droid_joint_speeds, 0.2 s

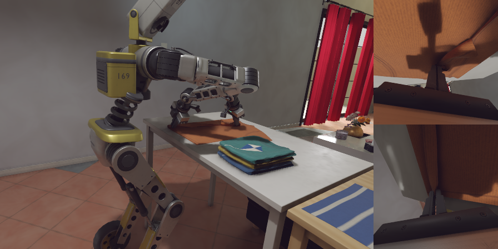R joints 83 24 -118 130 -136 41 -54, 246 48 787, 2 57 -82, -3 -82 -57, 4. L joints 81 -16 -110 43 -120 69 -115, 596 -60 790, 53 20 -82, 4 96 26, 2. Torso joints 346. Base. Camera -388 -944 1130, 56 78 -28, 82 -57 6

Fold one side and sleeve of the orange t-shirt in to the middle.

[-0.03, 0.01, 0.02, -0.01, 0.00, 0.01, -0.02, 0.95, -0.01, -0.03, -0.02, -0.03, -0.02, 0.00, 0.03, 1.00, -0.003, 0.000, 0.000, 0.00]
